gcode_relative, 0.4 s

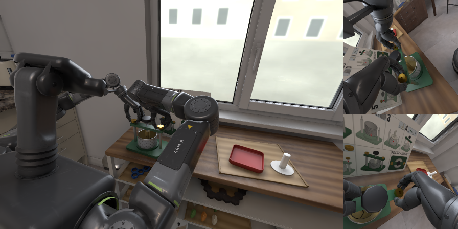R 584 -46 154, 0 0 -100, 77 -64 0, 29, tips 15 25 124, 23 69 125, 7 68 125, -10 40 66, -21 39 59. L 586 110 154, 0 0 -100, -14 99 0, 28, tips 15 -25 124, 24 -69 125, 6 -68 125, -10 -40 66, -22 -39 60. Base. Camera -25 -341 539, 84 33 -43, 38 -93 3

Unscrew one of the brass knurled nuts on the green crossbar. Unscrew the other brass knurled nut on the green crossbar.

T1 G91 G1 X0.6 Y0.6 Z-0.3 A0.1 B0.0 C16.4 S22.7
T1 M100 (thumb) 0.0 2.1 0.0
T1 M100 (index) 0.0 -2.3 0.0
T1 M100 (middle) -0.5 0.4 0.3
T2 G91 G1 X0.7 Y0.4 Z0.2 A0.3 B0.1 C16.5 S7.0
T2 M100 (thumb) 2.6 -23.2 -7.8
T2 M100 (index) -1.5 10.5 -3.0
T2 M100 (middle) 0.0 10.6 -4.3
T2 M100 (ring) 0.0 -0.5 -2.3
T2 M100 (little) 0.8 -1.0 -1.5
